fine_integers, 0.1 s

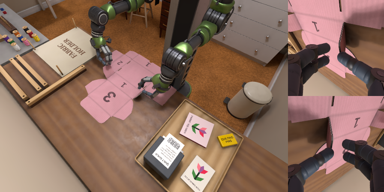R 497 -149 76, 29 63 -72, -24 78 58, 13, tips 0 -12 143, 12 18 146, -12 18 146. L 497 133 76, 29 -63 -72, 24 77 -58, 11, tips 0 11 143, 12 -18 147, -12 -18 147. Base. Camera 824 408 690, -41 -34 -84, -65 76 1
49682,-14862,7551,-1853,26114,9239,1310,0,-1207,14292,1152,1813,14614,-1151,1813,14614,49704,13279,7568,1848,26130,-9298,1134,0,1088,14252,1152,-1756,14700,-1151,-1757,14700,0,0,0

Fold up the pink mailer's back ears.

49688,-11148,8468,-1853,26107,9465,1112,0,-954,14300,1151,1890,14618,-1151,1890,14618,49621,9661,8386,1857,26134,-9515,1003,0,988,14352,1151,-1745,14704,-1152,-1746,14705,9,-7,-1
